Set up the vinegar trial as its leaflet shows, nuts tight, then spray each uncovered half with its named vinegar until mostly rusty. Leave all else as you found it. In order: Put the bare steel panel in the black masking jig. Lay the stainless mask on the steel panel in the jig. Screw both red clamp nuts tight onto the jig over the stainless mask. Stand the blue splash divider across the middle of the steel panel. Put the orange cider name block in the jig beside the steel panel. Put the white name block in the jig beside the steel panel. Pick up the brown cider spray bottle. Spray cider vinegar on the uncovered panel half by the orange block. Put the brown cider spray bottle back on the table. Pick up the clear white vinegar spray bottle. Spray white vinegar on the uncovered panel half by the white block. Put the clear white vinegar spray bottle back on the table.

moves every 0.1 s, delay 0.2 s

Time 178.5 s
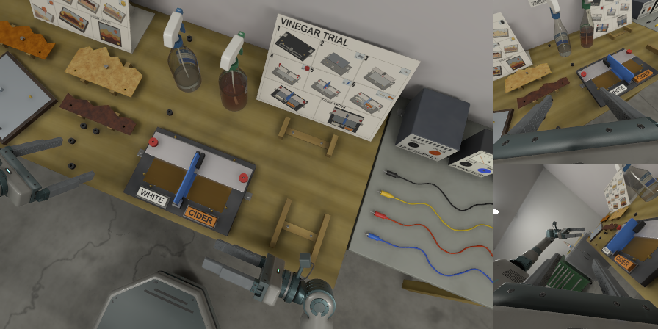C574 R474701251407500538519587546084e526726144 L386703309549571551572500431120e269645276

hold
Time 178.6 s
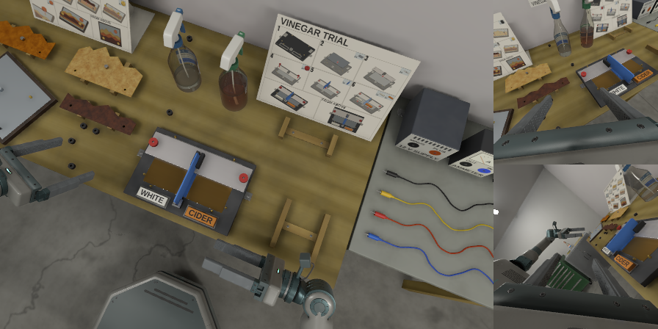C574 R474701251407500538519587546084e526726144 L386703309549571551572500431120e269645276

hold
hold
hold
hold
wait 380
done
